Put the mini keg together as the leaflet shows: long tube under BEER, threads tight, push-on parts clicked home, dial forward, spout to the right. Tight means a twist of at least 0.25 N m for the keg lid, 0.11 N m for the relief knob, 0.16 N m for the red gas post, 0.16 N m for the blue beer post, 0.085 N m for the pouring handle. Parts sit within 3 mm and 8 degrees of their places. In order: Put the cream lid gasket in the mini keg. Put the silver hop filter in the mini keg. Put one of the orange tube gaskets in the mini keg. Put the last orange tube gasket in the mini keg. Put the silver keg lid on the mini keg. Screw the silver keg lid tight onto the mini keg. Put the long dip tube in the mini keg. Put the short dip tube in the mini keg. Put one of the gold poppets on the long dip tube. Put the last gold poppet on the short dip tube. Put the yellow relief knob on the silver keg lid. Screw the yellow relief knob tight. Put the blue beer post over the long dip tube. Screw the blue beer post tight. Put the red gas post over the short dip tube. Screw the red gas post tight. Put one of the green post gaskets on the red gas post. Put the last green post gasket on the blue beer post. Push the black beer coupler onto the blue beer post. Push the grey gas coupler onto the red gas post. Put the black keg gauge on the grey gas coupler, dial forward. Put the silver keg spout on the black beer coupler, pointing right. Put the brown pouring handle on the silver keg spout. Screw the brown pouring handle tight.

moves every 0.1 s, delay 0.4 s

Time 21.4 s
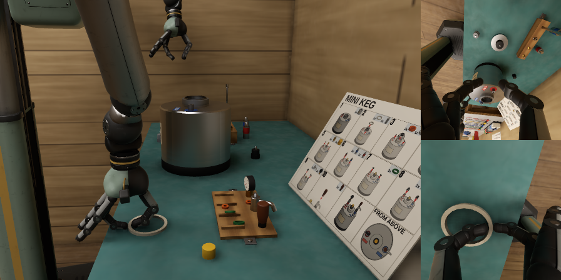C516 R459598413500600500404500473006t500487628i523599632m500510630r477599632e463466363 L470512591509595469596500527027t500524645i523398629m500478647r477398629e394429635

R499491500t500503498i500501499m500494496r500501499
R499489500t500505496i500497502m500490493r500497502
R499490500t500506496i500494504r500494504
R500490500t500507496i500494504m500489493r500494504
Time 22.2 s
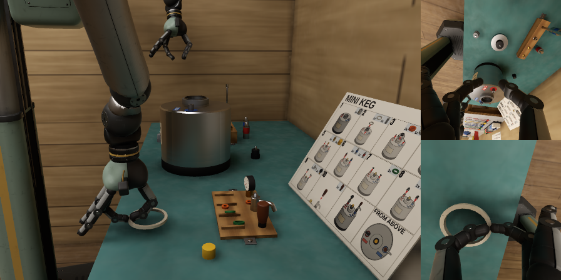C516 R459592413500600500404500473000t500489628i523590639m500506630r477590639e461462361 L470512591509595469596500527027t500524645i523398629m500478647r477398629e394429635

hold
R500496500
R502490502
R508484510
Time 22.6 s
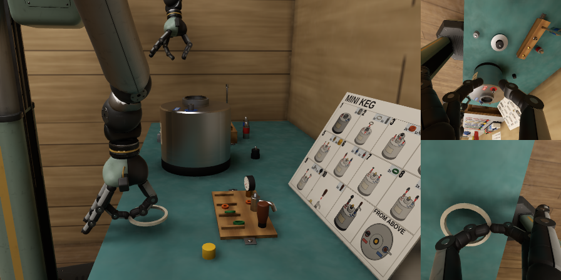C516 R459592413500600500404500473000t500489628i523585642m500506630r477585642e460462361 L470512591509595469596500527027t500524645i523398629m500478647r477398629e394429635

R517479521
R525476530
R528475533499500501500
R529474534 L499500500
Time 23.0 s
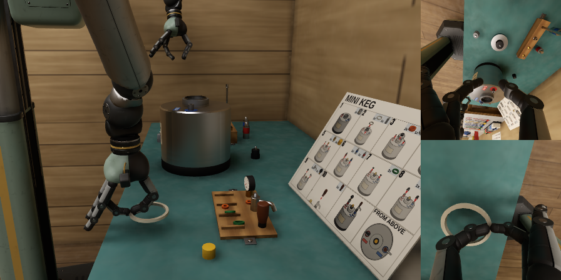C516 R461588415500600500404500473000t500489628i523584643m500506630r477584643e460460360 L470512591509595469596500527027t500524645i523398629m500478647r477398629e394429635

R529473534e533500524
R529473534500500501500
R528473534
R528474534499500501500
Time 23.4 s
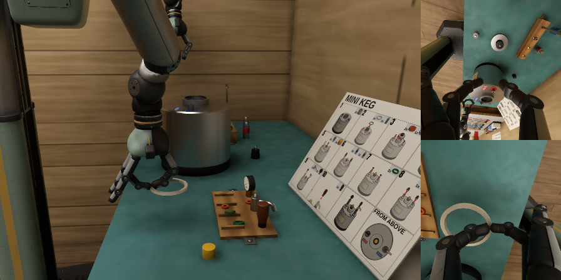C516 R475575431499600500404499473000t500489628i523584643m500506630r477584643e470462367 L470512591509595469596500527027t500524645i523398629m500478647r477398629e394429635

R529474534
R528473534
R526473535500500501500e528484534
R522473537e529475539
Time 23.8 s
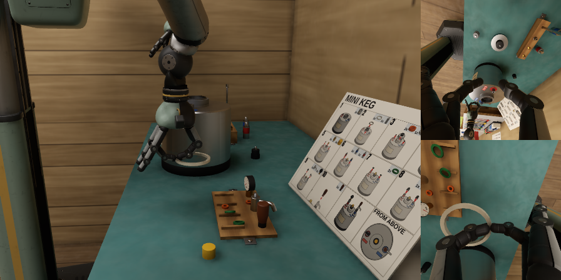C516 R486565444498600500404498473000t500489629i523584643m500506630r477584643e483461378 L470512591509595469596500527027t500524645i523398629m500478647r477398629e394429635

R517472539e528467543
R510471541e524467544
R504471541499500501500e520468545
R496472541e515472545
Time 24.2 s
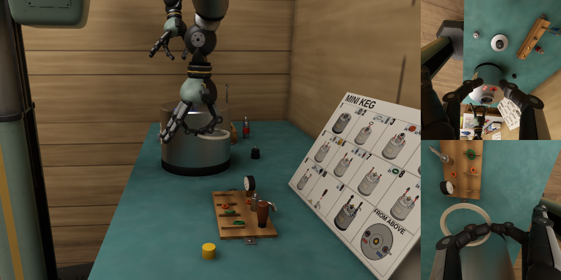C516 R498553460497600499404497473000t500489629i523584643m500506630r477584643e496454393 L470512591509595469596500527027t500524645i523398629m500478647r477398629e394429635

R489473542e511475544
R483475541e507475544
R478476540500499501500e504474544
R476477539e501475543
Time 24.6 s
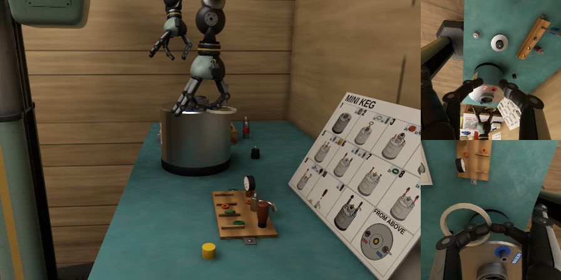C516 R500539481496600498404496473000t500489629i523584643m500506630r477584643e505440413 L470512591509595469596500527027t500524645i523398629m500478647r477398629e394429635

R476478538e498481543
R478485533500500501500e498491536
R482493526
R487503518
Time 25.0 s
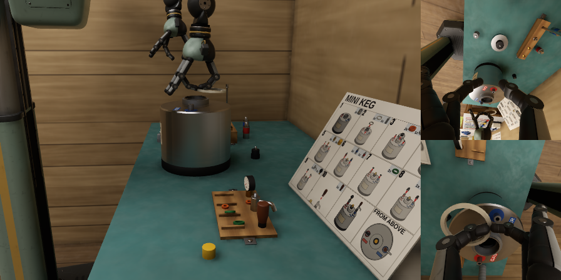C516 R490529499496600498404495473000t500489629i523584643m500506630r477584643e506428433 L470512591509595469596500527027t500524645i523398629m500478647r477398629e394429635

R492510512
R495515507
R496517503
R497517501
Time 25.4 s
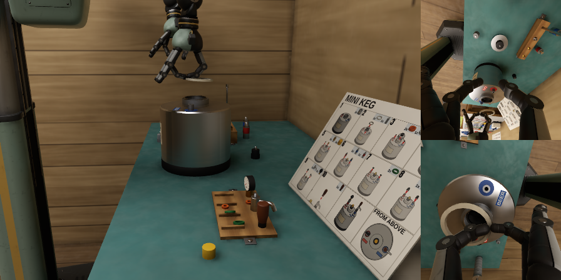C516 R483527510495600498404494473000t500489629i523584643m500506630r477584643e506426446 L470512591509595469596500527027t500524645i523398629m500478647r477398629e394429635

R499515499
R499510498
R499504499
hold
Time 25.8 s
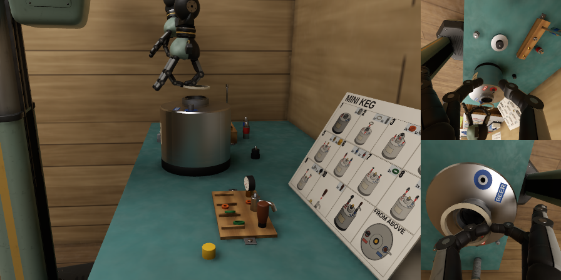C516 R482535512495600498404494473000t500489629i523584643m500506630r477584643e506432450 L470512591509595469596500527027t500524645i523398629m500478647r477398629e394429635

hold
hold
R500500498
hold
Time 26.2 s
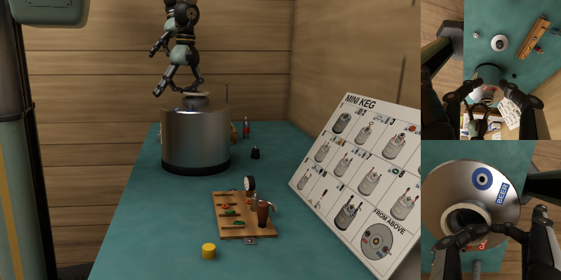C516 R482537512495600498404494473000t500489629i523584643m500506630r477584643e506434451 L470512591509595469596500527027t500524645i523398629m500478647r477398629e394429635

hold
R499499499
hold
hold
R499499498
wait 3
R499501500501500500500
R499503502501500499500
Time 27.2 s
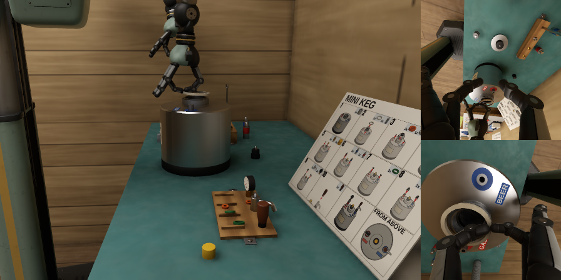C516 R482537512495600498404494473000t500489629i523584643m500506630r477584643e506434450 L470512591509595469596500527027t500524645i523398629m500478647r477398629e394429635

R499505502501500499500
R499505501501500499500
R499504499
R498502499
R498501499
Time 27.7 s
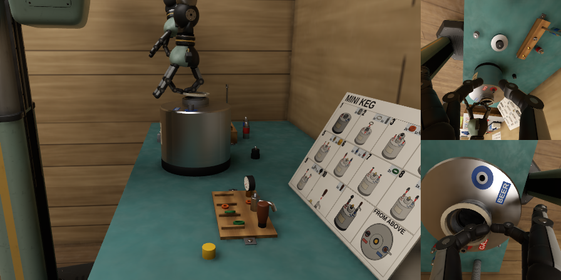C516 R482539513496600499404496473000t500489629i523584643m500506630r477584643e506435451 L470512591509595469596500527027t500524645i523398629m500478647r477398629e394429635

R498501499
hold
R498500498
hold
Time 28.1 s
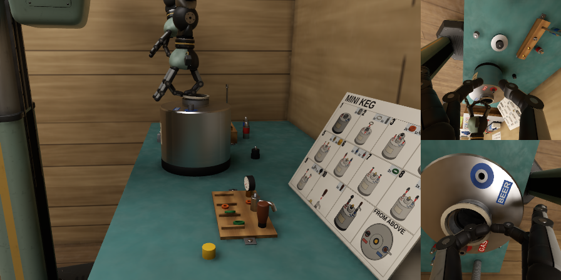C516 R482540513496600500404496473000t500489629i523584643m500506630r477584643e506436451 L470512591509595469596500527027t500524645i523398629m500478647r477398629e394429635

hold
Rt500505497i500504498m500491495r500504498 L500502503501502500500
Rt500502499i500501499m500497498r500501499 L501506510502505501500
Rt500499500i500499500m500501500r500499500 L503513521504509501500
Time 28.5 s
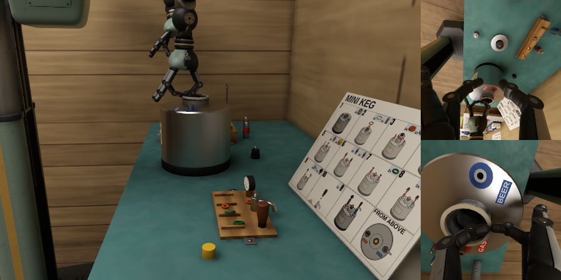C516 R481540513496600500404496472000t500489629i523584643m500506630r477584643e506436451 L470512591509595469596500527027t500524645i523398629m500478647r477398629e394429635

Ri500499501r500499501 L505520530506513501500e519495497
R499499499t500499500m500501500 L506525536508516501500e524498496
R499498499t500499500i500501499m500502500r500501499 L507526538509517500500e522503497
R500492498t500495500i500509494m500507500r500509494 L506526538509516500500e521506497
